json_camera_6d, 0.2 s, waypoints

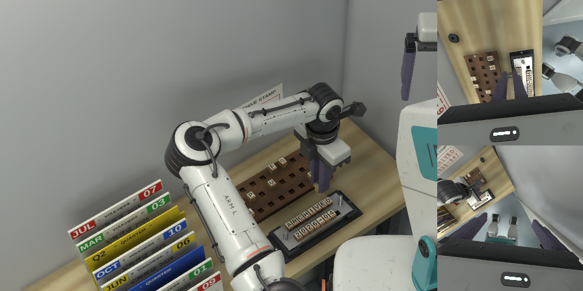R 403 -95 1293, 8 64 76, 99 2 -13, 128. L 224 82 1604, 8 64 76, 56 61 -57, 16. Camera 2149, -9 -64 -76
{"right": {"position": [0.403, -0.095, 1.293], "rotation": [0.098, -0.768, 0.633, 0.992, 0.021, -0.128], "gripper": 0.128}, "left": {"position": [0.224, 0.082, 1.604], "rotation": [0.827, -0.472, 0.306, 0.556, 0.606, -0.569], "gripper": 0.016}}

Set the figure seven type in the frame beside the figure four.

{"right": {"position": [0.403, -0.095, 1.293], "rotation": [0.098, -0.769, 0.632, 0.992, 0.021, -0.128], "gripper": 0.128}, "left": {"position": [0.249, 0.105, 1.585], "rotation": [0.827, -0.472, 0.307, 0.556, 0.601, -0.574], "gripper": 0.000}}
